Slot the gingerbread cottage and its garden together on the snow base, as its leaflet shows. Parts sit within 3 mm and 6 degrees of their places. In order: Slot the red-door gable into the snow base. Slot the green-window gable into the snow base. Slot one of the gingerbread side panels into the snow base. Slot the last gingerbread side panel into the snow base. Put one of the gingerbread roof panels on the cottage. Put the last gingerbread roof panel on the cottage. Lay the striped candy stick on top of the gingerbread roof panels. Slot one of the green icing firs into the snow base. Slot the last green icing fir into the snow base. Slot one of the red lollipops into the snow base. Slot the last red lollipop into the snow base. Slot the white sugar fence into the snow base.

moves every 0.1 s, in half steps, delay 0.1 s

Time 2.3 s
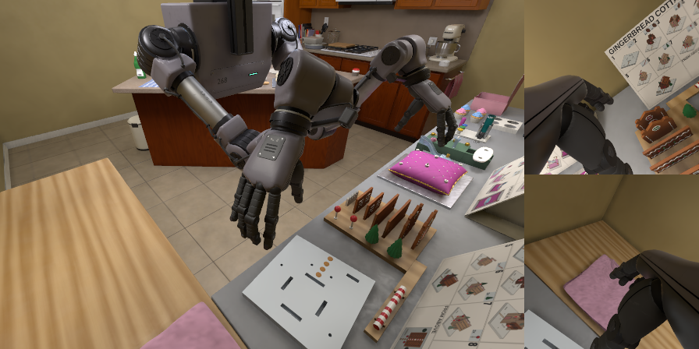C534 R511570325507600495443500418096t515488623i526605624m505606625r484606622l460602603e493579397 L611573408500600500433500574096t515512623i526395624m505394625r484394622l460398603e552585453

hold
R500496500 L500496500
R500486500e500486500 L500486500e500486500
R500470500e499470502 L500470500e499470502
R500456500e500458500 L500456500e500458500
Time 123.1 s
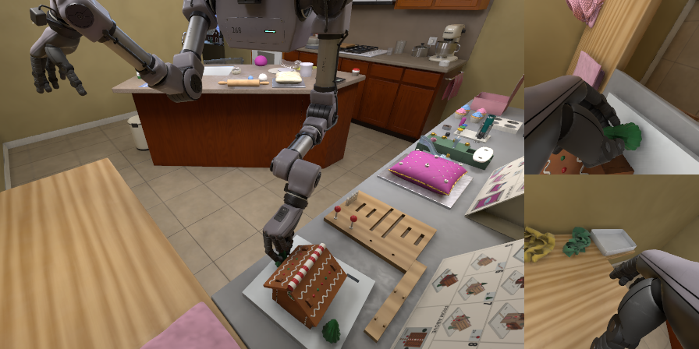C534 R380539404498600491403500526096t515488623i526605624m505606625r484606622l460602603e442548445 L515637358518593467586502550014t515469624i522438625m505440626r488457556l472460551e553579459

Lt500501500i500499500m500499500
hold
Li500499500m500499500
Lt500501500i500499500m500499500
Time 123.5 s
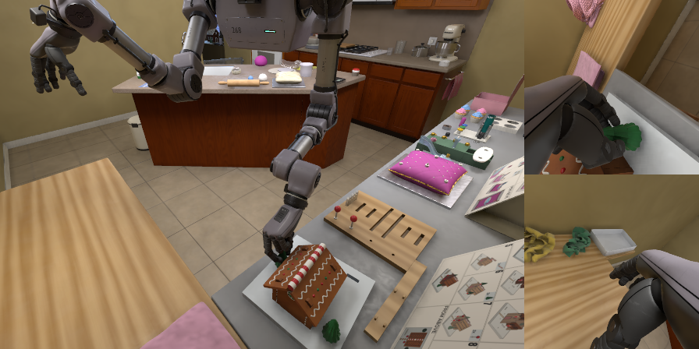C534 R380539404498600491403500526096t515488623i526605624m505606625r484606622l460602603e442548445 L515637358518593467586502550017t515471624i522437625m505439626r488457556l472460551e553579459

Lt500503500i500497500m500497500
Lt500507500i501492500m500491499r500501503l500501502
Lm500489499r500503506l501502505
Lt500504501i500496501m500493500r500503506l501502507
Lt500500501m500498500r500502506
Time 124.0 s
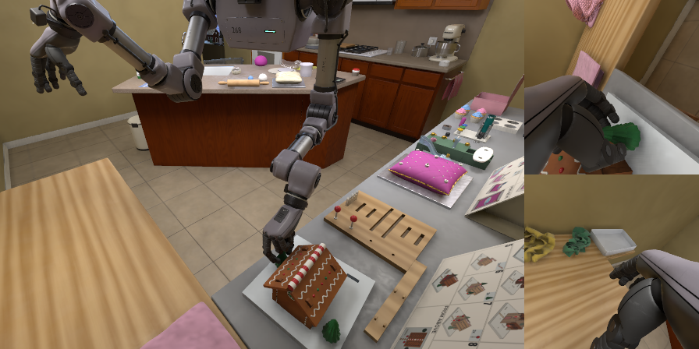C534 R380539404498600491403500526096t515488623i526605624m505606625r484606622l460602603e442548445 L515638358518593467586502550030t514476624i523430625m505431625r488458559l473461553e553579459

Li500501500m500501500r500501504l500500504
Lr500500503
Lm500501500r500500502
hold
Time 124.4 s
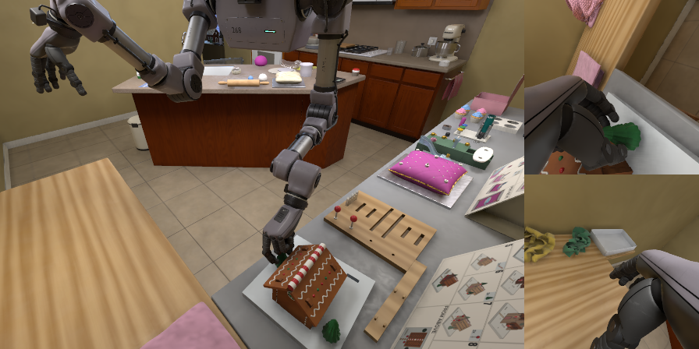C534 R380539404498600491403500526096t515488623i526605624m505606625r484606622l460602603e441548445 L515638358518593467586502550031t515476625i523430625m505429625r489460565l473462559e553579459

L500496500
L497480505
L496462511
L502442522498492499500
L514430533496484495500t500501499
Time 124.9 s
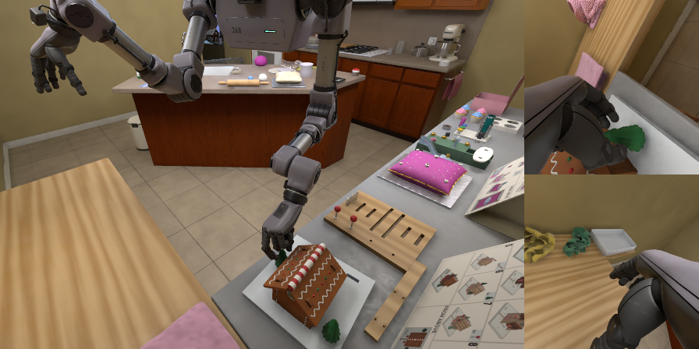C534 R380539404498600491403500526096t515488623i526605624m505606625r484606622l460602603e441548445 L514633359518593467586502550031t515476625i523430625m505430625r489460566l473462559e553579461

L537438545492476493500
L559456555490470492500t500501500
L574472561489470491500
L579484564489470491500
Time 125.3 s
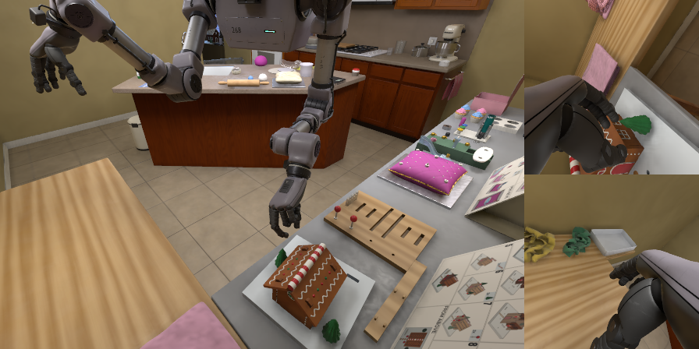C534 R380539404498600491403500526096t515488623i526605624m505606625r484606622l460602603e441548445 L522621368527590466577502564032t514477624i523430625m505430625r489460566l473462559e553577475

L581494565490470490500
L576502565491472491500
L575508567490472490500
L577512567491470488500
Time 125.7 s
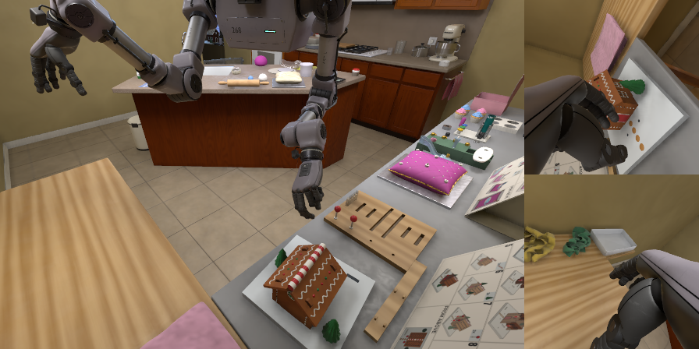C534 R380539404498600491403500526096t515488623i526605624m505606625r484606622l460602603e441548445 L539618382539586466561503579032t514477625i523430625m505430625r489460566l473462559e561571493

L571520566491470488500
L564526562489470487500
L553532557489472487500
L543534546492474489500
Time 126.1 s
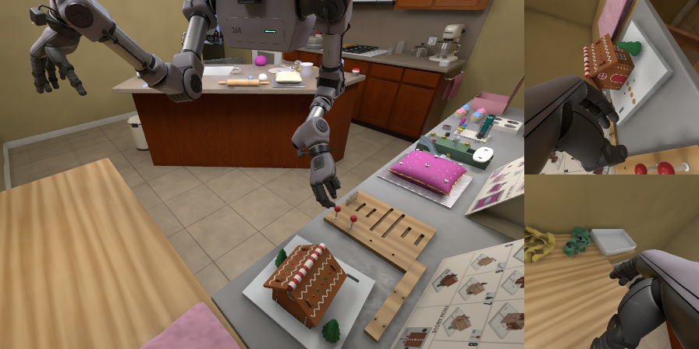C534 R380539404498600491403500526096t515488623i526605624m505606625r484606622l460602603e441548445 L556622397554579471542505591032t514477625i523430625m505430625r489460566l473462559e570562504

L528532529495480493500
L514528512496488495500
L504518505
hold
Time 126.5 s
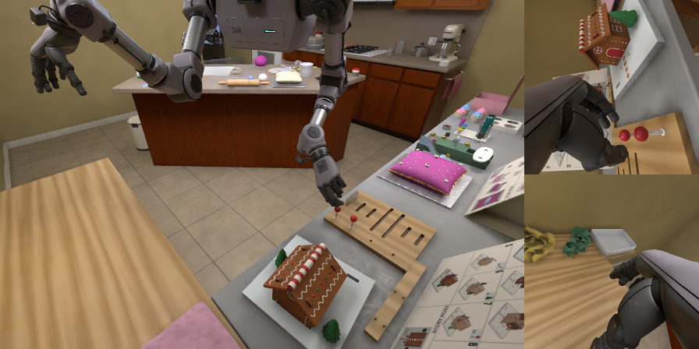C534 R380539404498600491403500526096t515488623i526605624m505606625r484606622l460602603e441548445 L563628404562574475529507595032t514477625i523430625m505430625r489460566l473462559e571561505

hold
hold
L500514500501500498500
L500526500
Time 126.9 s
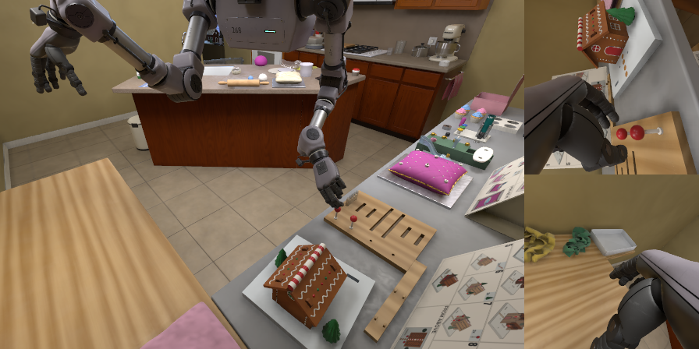C534 R380539404498600491403500526096t515488623i526605624m505606625r484606622l460602603e442548445 L563629404563574476528507596032t514477625i523430625m505430625r489460566l473462559e571561505

L498532499
L498532499
L500528500
L502518501
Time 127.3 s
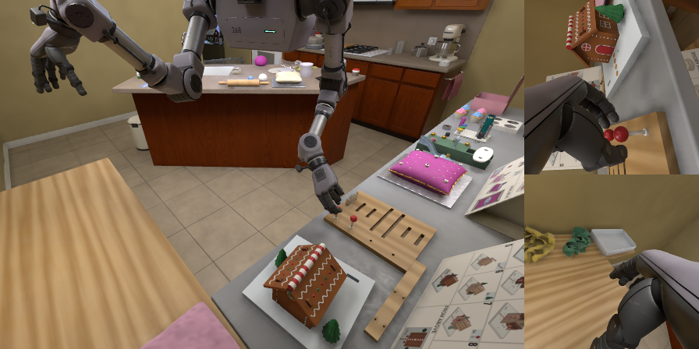C534 R380539404498600491403500526096t515488623i526605624m505606625r484606622l460602603e442548445 L563636404563574476528507596032t514477625i523430625m505430625r489460566l473462559e571563502

L500508500
hold
L500502500
Lt501497500i500501500m500501500
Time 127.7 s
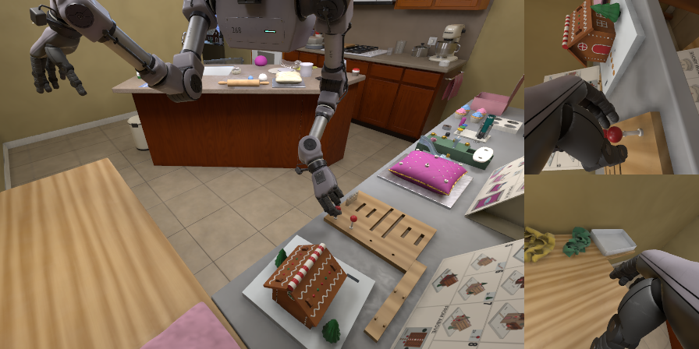C534 R380539404498600491403500526096t515488623i526605624m505606625r484606622l460602603e442548445 L563638404563574476528507596032t514477625i523430625m505430625r489460566l473462559e571563501

Lt501494500i500504500m500505500
hold
Lt500495500i500504500m500505500
Lt500495500i500504500m500505500
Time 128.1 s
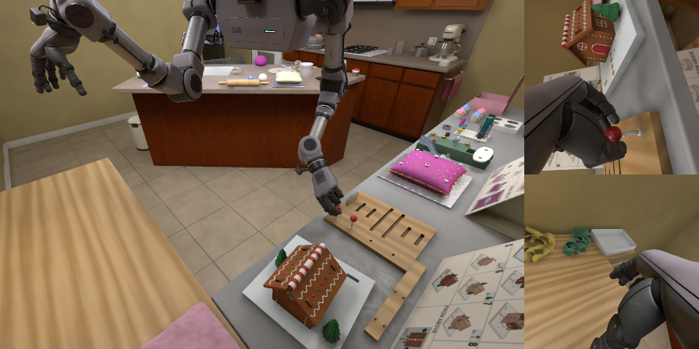C534 R380539404498600491403500526096t515488623i526605624m505606625r484606622l460602603e442548445 L563638404563574476528507596023t515472625i522433625m505434625r489460566l473462559e571563501

Li500504500m500505500
Lt500495500i500504500m500505500
Lt500500499i500504500m500500499
Li500504500m500499499
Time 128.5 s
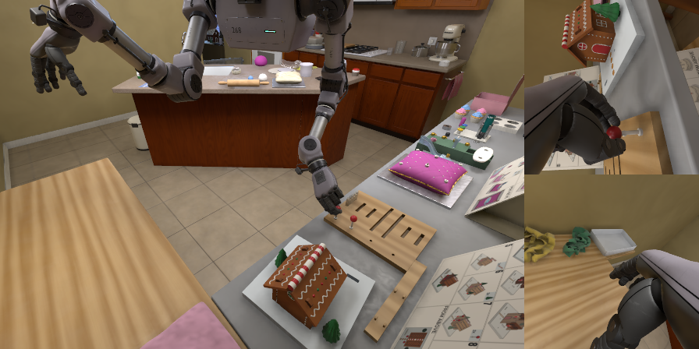C534 R380539404498600491403500526096t515488623i526605624m505606625r484606622l460602603e442548445 L563638404563574476528507596016t515469625i522438625m505438626r489460566l473462559e571563501

Lt500497499i500499500m500502499
L500498500t500489498i500502499m500505499r500500499
L500490500t501484496i500504498m500508498r500500497l500500497
L500482500i499506498
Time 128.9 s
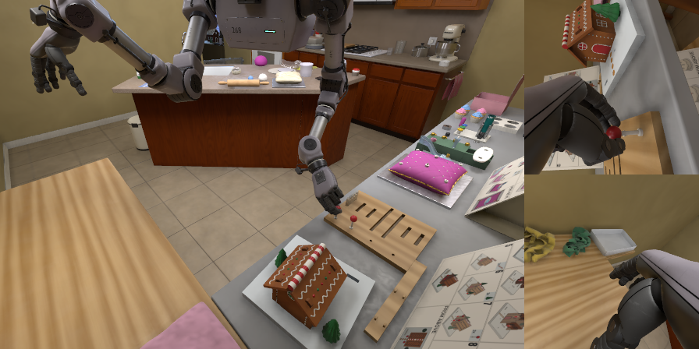C534 R380539404498600491403500526096t515488623i526605624m505606625r484606622l460602603e441548445 L563638404563574476528507596015t515468624i522438625m505438625r489460565l473462559e571563501

L500472500i499507498m500509497r500500497
L500468500r500500497l500500498
L500478500t501487496l500500498
Lt501486496m500509496r500500497l500500498
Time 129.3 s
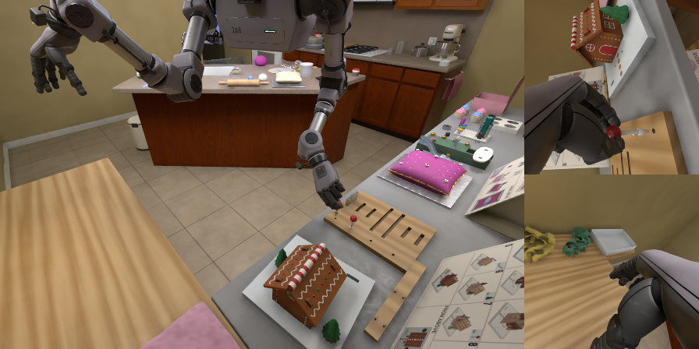C534 R380539404498600491403500526096t515488623i526605624m505606625r484606622l460602603e441548445 L563632404563574476528507596013t515467624i522439625m505438626r489460561l473462556e571562504

Lr500499497l500499498
Lt501485495l500499498
L499498497500502500500r500499498l500499498
L495490488503512499500t502484495i499507498m500509496r500499498l500499498
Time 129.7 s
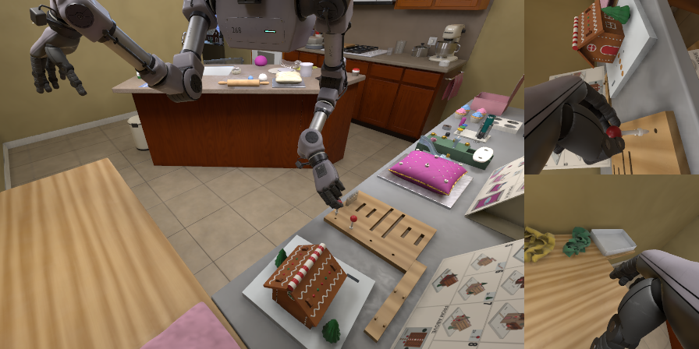C534 R380539404498600491403500526096t515488623i526605624m505606625r484606622l460602603e441548445 L563632404563574476529507596013t515467624i522439625m505439625r488459558l473461553e571562504

L489482478504526500500
L485484469506534501500m500510496r500499499l500499499
L484488464508536502500t501483494i499508497r500499499l500499499
L483492461506536501500t501482494m500511495
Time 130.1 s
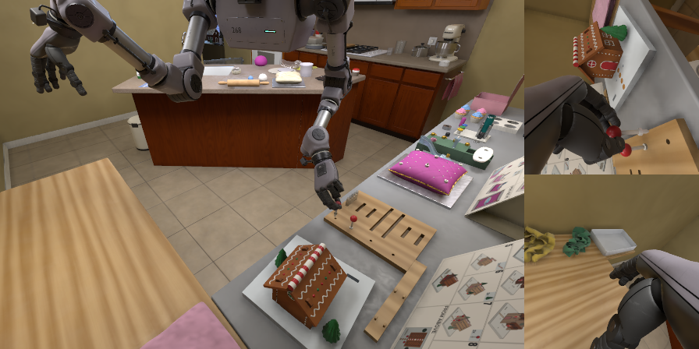C534 R380539404498600491403500526096t515488623i526605624m505606625r484606622l460602603e441548445 L560629399557575467547503588013t516467624i522439625m505439625r488458556l472460551e575561503

L483494461504536500500
L484496464504536500500
L483496465504538502500
L484498466504538502500
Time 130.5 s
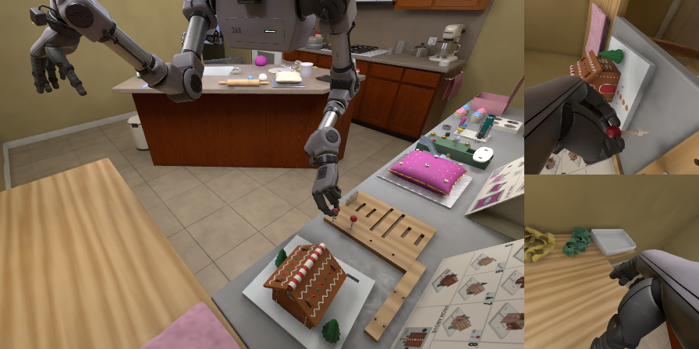C534 R380539404498600491403500526096t515488623i526605624m505606625r484606622l460602603e441548445 L556628390546577455569500572013t515467624i522439625m505439625r488457556l472460551e581562497

L484500466502538501500
L484500466502538501500
L485500469502538501500
L486500472502538501500
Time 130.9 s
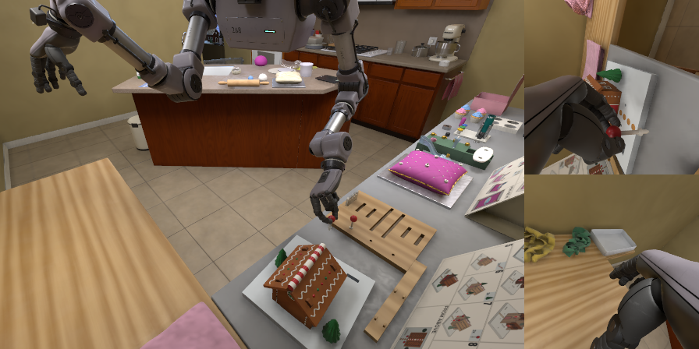C534 R380539404498600491403500526096t515488623i526605624m505606625r484606622l460602603e441548445 L552628382531578445587500550013t515467624i522439625m505439625r488457556l472460551e587563490

L486502472501538503500
L486502472501538503500
L488502473501538503500
L488502473501536503500
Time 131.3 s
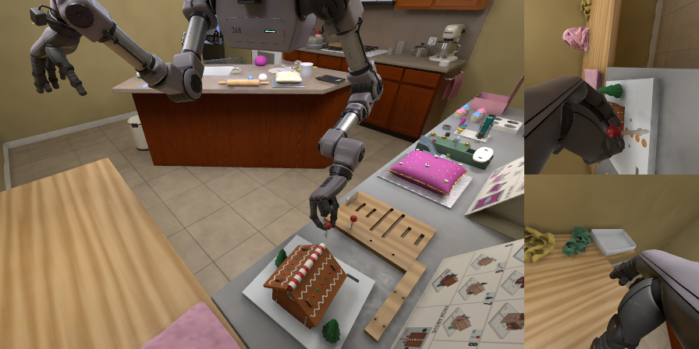C534 R380539404498600491403500526096t515488623i526605624m505606625r484606622l460602603e442548445 L548628376514578439597501523013t515467624i522439625m505439625r488457556l472460551e596562479

L489504474501536503500
L490506476500538504500
L490504476500540504500
L490502476500538504500
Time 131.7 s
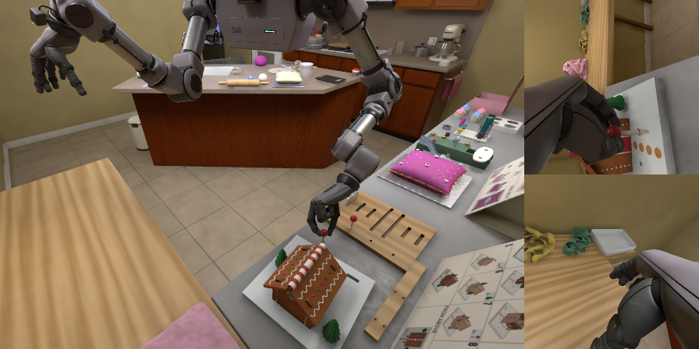C534 R380539404498600491403500526096t515488623i526605624m505606625r484606622l460602603e442548445 L545629370495577437600503495013t515467624i522439625m505439625r488457556l472460551e605559465

L490504476500538504500
L492504477500538504500
L492504477500538504500
L492504477498538504500
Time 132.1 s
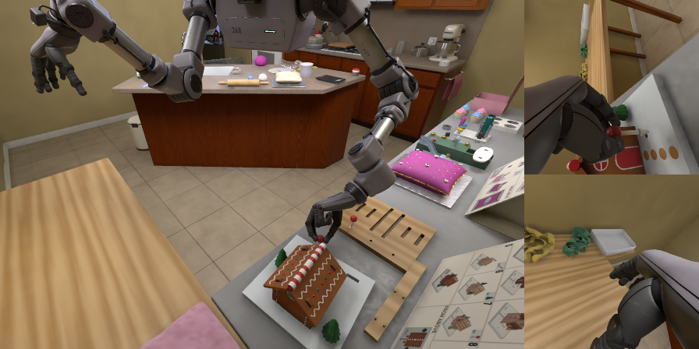C534 R380539404498600491403500526096t515488623i526605624m505606625r484606622l460602603e442548445 L542629365475576440594505467013t515467624i522439625m505439625r488457556l472460551e609555449

L491506479498538504500
L493506480500538504500
L493508480500536504500
L492512482499530502500
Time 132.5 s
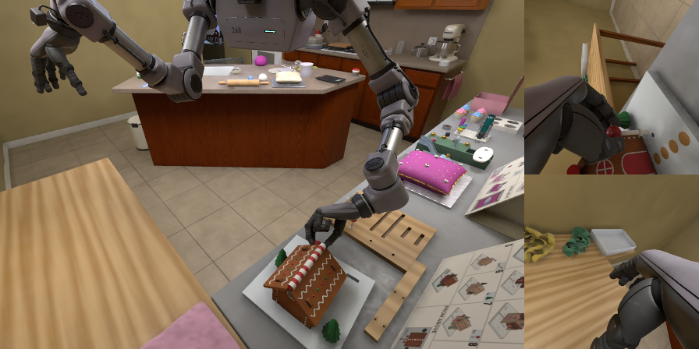C534 R380539404498600491403500526096t515488623i526605624m505606625r484606622l460602603e442548445 L539630361456574449581507442013t515467624i522439625m505439625r488457556l472460551e604557438

L492516486499522502500
L493512492500512500500
hold
hold
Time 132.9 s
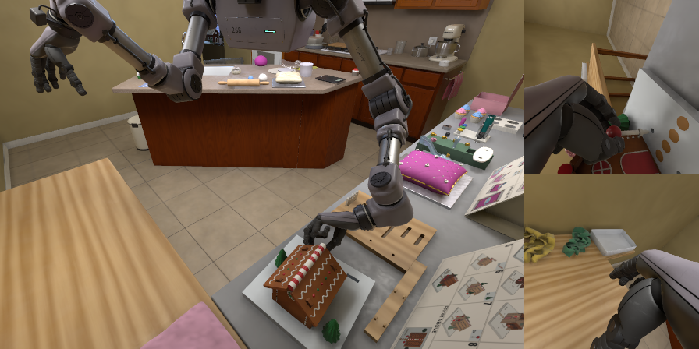C534 R380539404498600491403500526096t515488623i526605624m505606625r484606622l460602603e442548445 L537633358449573455572508431013t515467624i522439625m505439625r488457556l472460551e596561431

hold
L501502498504500502500t502482494m500512494
L501504498504500505500
L500508500
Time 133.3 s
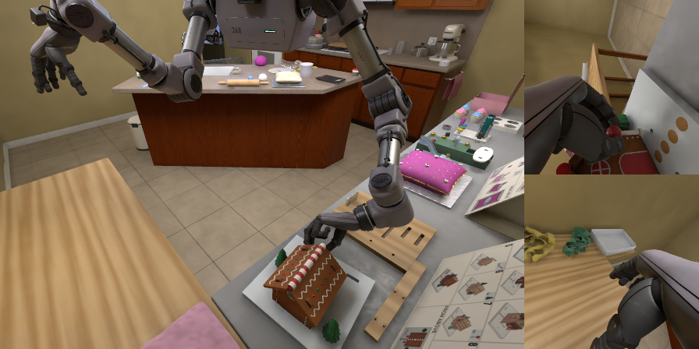C534 R380539404498600491403500526096t515488623i526605624m505606625r484606622l460602603e442548445 L538633358448573456572509431013t515467624i522439625m505439625r488457556l472460551e595561430

L500510500
L500510500
L501508498
L500506500
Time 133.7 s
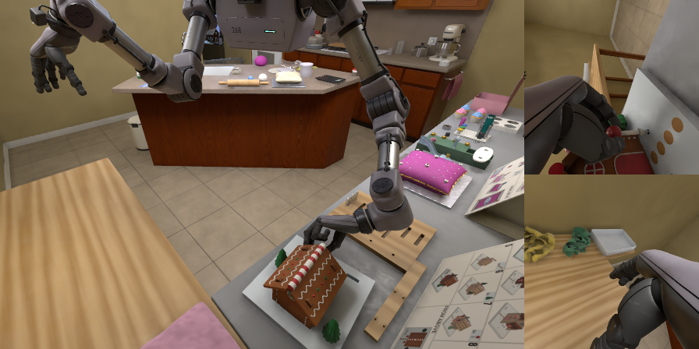C534 R380539404498600491403500526096t515488623i526605624m505606625r484606622l460602603e441548445 L537635358447573456572511431013t515467624i522439625m505439625r488457556l472460551e594562430

hold
hold
hold
L500506500
L500512500
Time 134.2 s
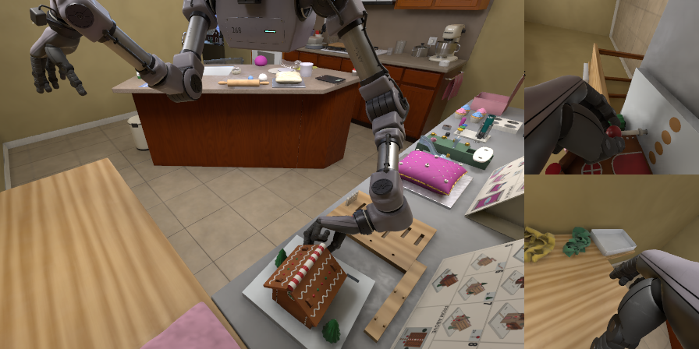C534 R380539404498600491403500526096t515488623i526605624m505606625r484606622l460602603e442548445 L537636358448573456572510431013t515467624i522439625m505439625r488457556l472460551e593562429

L500510500
L500508500t501487496i500505498m500509496
Lt500495499i500502500m500503499
Lt500501500i500499500m500499500
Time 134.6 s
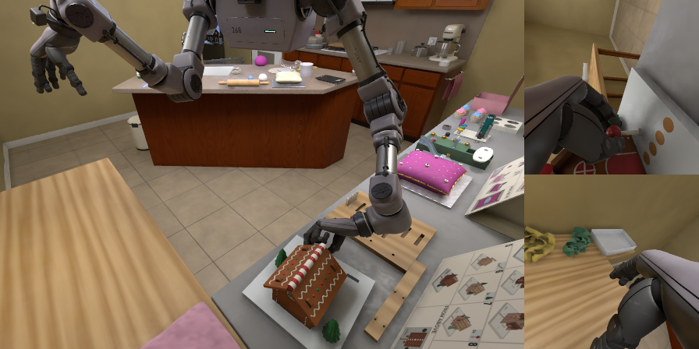C534 R380539404498600491403500526096t515488623i526605624m505606625r484606622l460602603e442548445 L537638358447573456572511431013t515467624i522439625m505439625r488457556l472460551e591563429

hold
Lt500501500i500499500
Li500499500m500499500
Lt500503500i500497500m500497500
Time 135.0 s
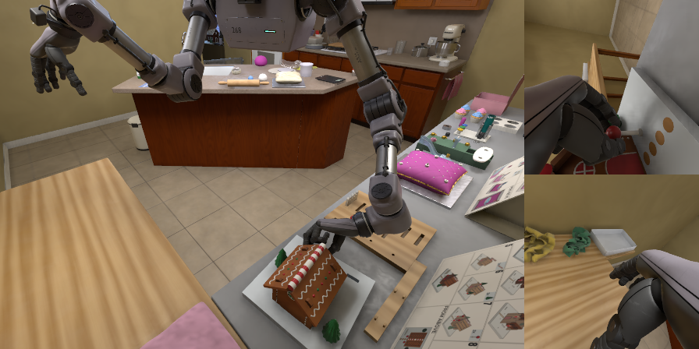C534 R380539404498600491403500526096t515488623i526605624m505606625r484606622l460602603e442548445 L537638358448573456572510432017t515469625i522438625m505437625r488457556l472460551e591563429

Lt500507500i501493500m500493500r500501503l500501502
Lr500502506l501502505
L500500500t500504499i500496500m500496500r500503507l501503506
Lm500499500r500501506l500502505
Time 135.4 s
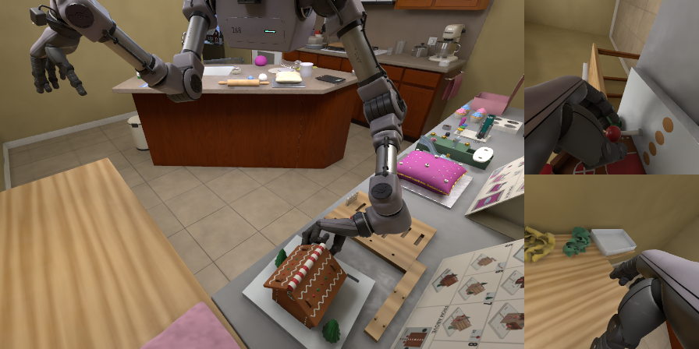C534 R380539404498600491403500526096t515488623i526605624m505606625r484606622l460602603e442548445 L537638358448573456572510432029t515475625i522431625m505431625r488459560l473461554e591563429

Lr500500504l500501504
Lr500500503
hold
hold
L511486509
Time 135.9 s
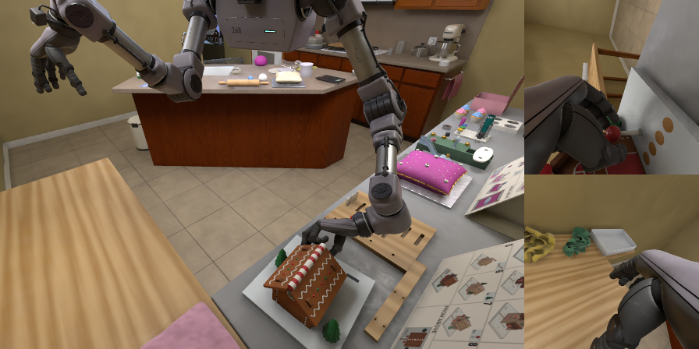C534 R380539404498600491403500526096t515488623i526605624m505606625r484606622l460602603e441548445 L537638358448573456572510432030t515476624i522431625m505431625r489460565l473463559e591563429

L520472518501496498500
L521476521502484496500
L511486517502470496500t500501500i500499500m500499500
L507492516505464496500
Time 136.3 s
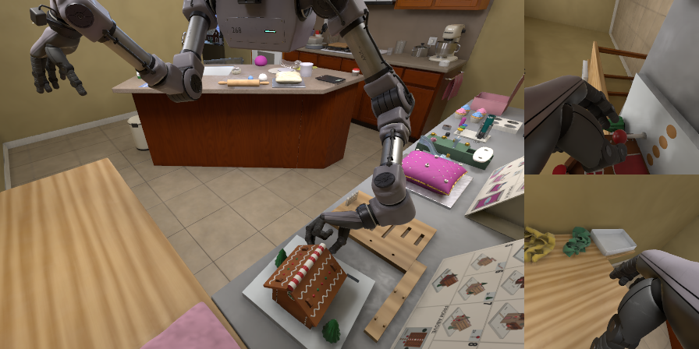C534 R380539404498600491403500526096t515488623i526605624m505606625r484606622l460602603e441548445 L541634361451574454576510436030t515476624i522431625m505431625r489460566l473463559e599559433

L507494516505464496500
L508494514503464495500
L509496516501464494500
L511496517500462496500
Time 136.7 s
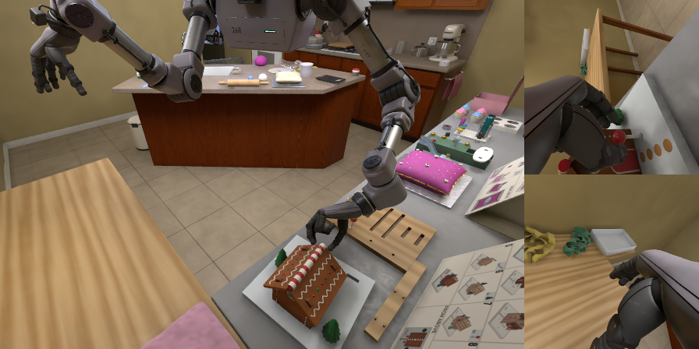C534 R380539404498600491403500526096t515488623i526605624m505606625r484606622l460602603e441548445 L543632364468577445591508459031t515476624i523430625m505430625r489460566l473463559e607556443

L511494517502462496500
L511494517502464496500
L511494517500464496500
L513494518500462496500
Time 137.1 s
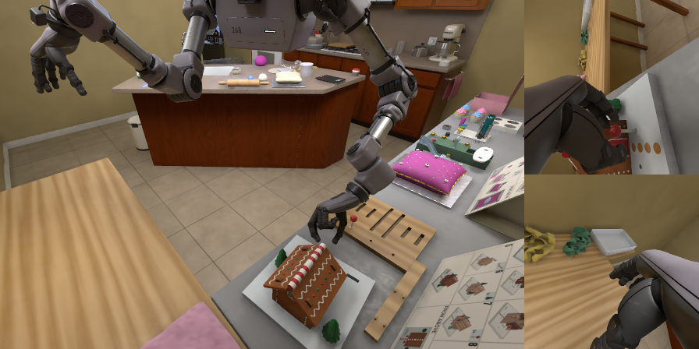C534 R380539404498600491403500526096t515488623i526605624m505606625r484606622l460602603e441548445 L546631367487579440599505485032t515476624i523430625m505430625r489460566l473463559e609555454

L514496519500462496500
L517496519497462496500
L516494520497462496500
L518496521500464496500
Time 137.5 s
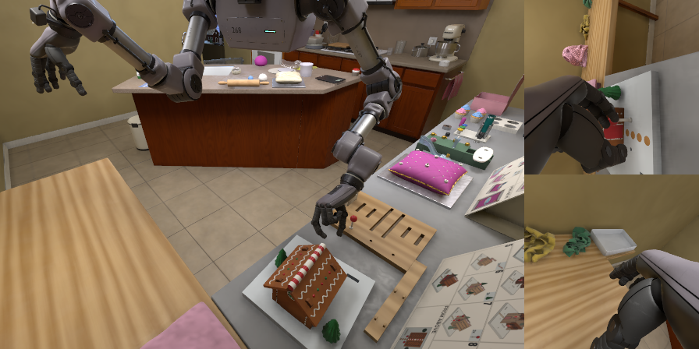C534 R380539404498600491403500526096t515488623i526605624m505606625r484606622l460602603e441548445 L550630371506580440599503514032t515477624i523430625m505430625r489460566l473463559e604559468

L518496521500462496500
L520496522497462496500
L520496522496462498500
L521496523496462498500
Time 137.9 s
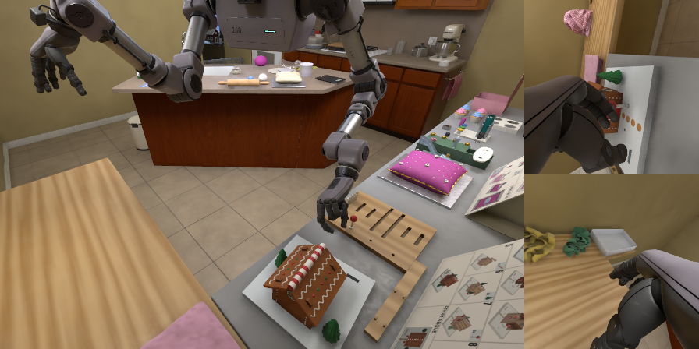C534 R380539404498600491403500526096t515488623i526605624m505606625r484606622l460602603e441548445 L555628376524579444592501540032t515477624i523430625m505430625r489460566l473463559e597561480

L522496521497462496500
L521496523496462498500
L524494522495462497500
L525496525495462497500
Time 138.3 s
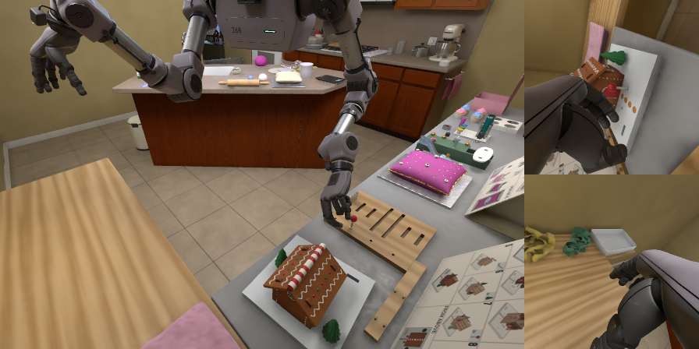C534 R380539404498600491403500526096t515488623i526605624m505606625r484606622l460602603e441548445 L560627381540578451577501564032t515477624i523430625m505430625r489460566l473463559e593561487

L526496523494462499500
L525496525494464499500
L526498523496464500500
L525500525496464500500
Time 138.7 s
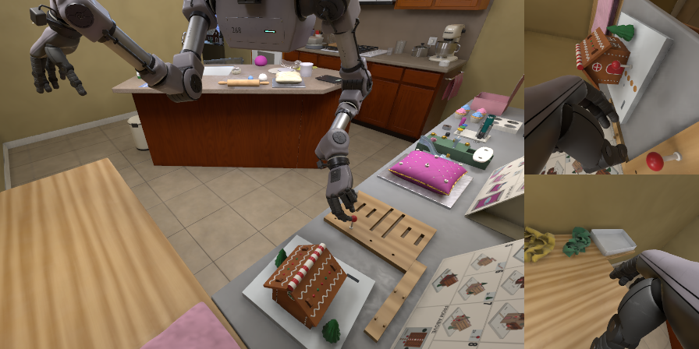C534 R380539404498600491403500526096t515488623i526605624m505606625r484606622l460602603e441548445 L567626387553576461556503583032t515477624i523430625m505430625r489460566l473463559e589561492

L524504522494464499500
L518512517494470499500
L512518511496478498500
L506512506
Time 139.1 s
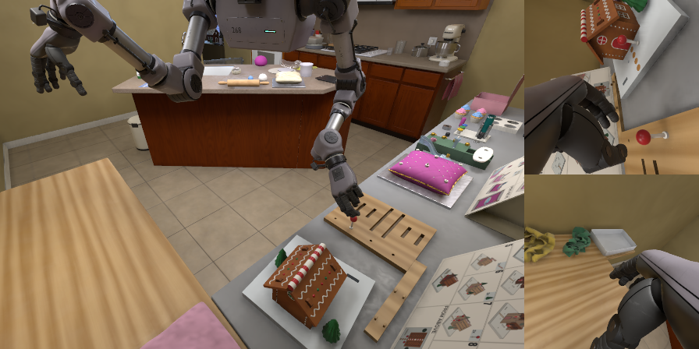C534 R380539404498600491403500526096t515488623i526605624m505606625r484606622l460602603e442548445 L572627392561574473533507594032t515477624i523430625m505430625r489460566l473463559e585562494

L502504501500496500500
hold
L498500499500500500500
L500502500
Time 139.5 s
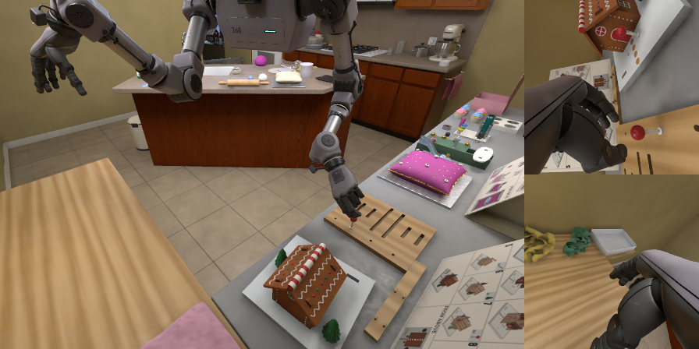C534 R380539404498600491403500526096t515488623i526605624m505606625r484606622l460602603e442548445 L573629393563574476528507596032t515477624i523430625m505430625r489460566l473463559e583563494

L500514500
L500526500
L498532499
L500534500
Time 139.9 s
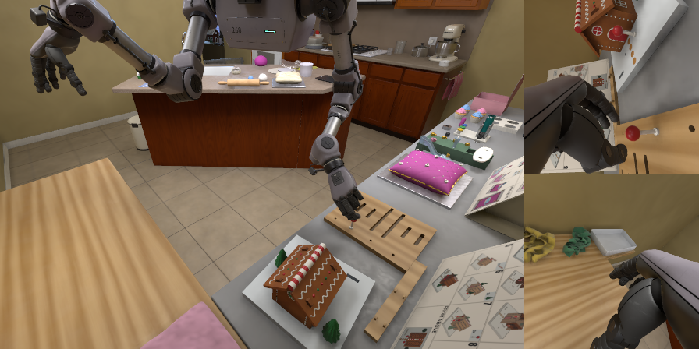C534 R380539404498600491403500526096t515488623i526605624m505606625r484606622l460602603e442548445 L573632393563574476528507596032t515477624i523430625m505430625r489460566l473463559e582564493

L500526500
L500520500
hold
hold
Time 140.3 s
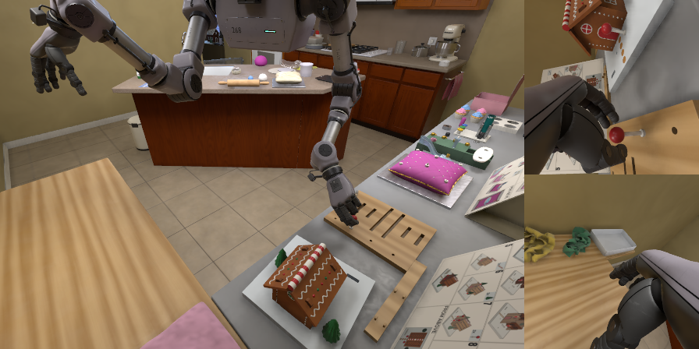C534 R380539404498600491403500526096t515488623i526605624m505606625r484606622l460602603e442548445 L573638393563574476528507596032t515477624i523430625m505430625r489460566l473463559e581565491

hold
Lt500498500i500502500m500503500
Lt500497500i500503500m500505500
Li500503500
L500500500501500498500t500497500i500503500m500505500
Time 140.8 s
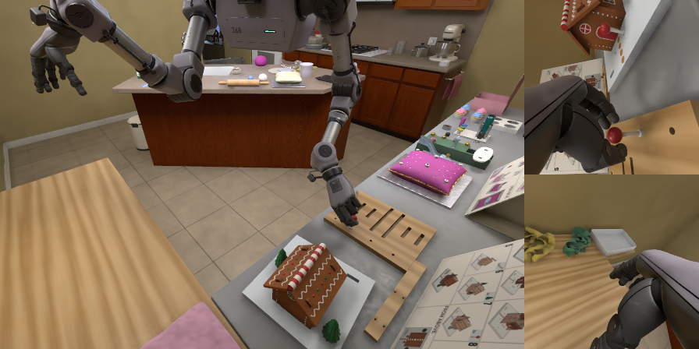C534 R380539404498600491403500526096t515488623i526605624m505606625r484606622l460602603e442548445 L573638393563574476528507596028t515475624i522432625m505432625r489460566l473463559e581565491

Li500503500m500505500
Lt500498500i500503500m500505500
Lt500498500i500503500m500505500
Lt500497500i500503500m500505500
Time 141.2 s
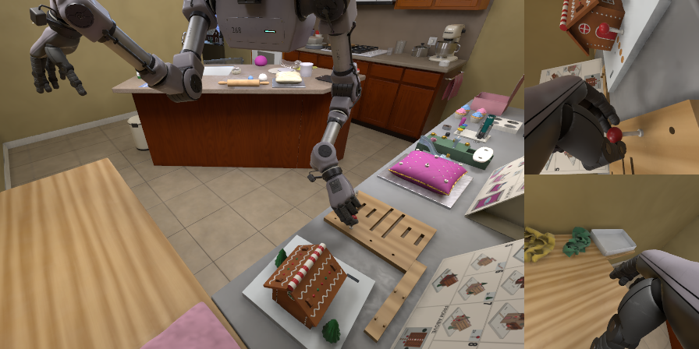C534 R380539404498600491403500526096t515488623i526605624m505606625r484606622l460602603e441548445 L573638393563574476528507596021t515472624i522435625m505438625r489460566l473463559e581565491

Lt500497501i500503501m500502500
Lt500502501i500504501m500499500
Lt500502500i500504500
Li499507499
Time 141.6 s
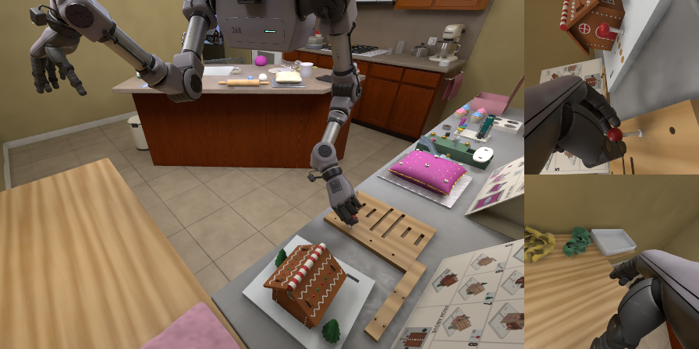C534 R380539404498600491403500526096t515488623i526605624m505606625r484606622l460602603e442548445 L573638393563574476528507596018t515472625i522439626m505440626r489460566l473463559e581566491

L502496501i499507500
L500488500i500504500
L500478500t500491499i500501499m500503499
L500468500t501487498i500501498m500505498r500500497l500500498
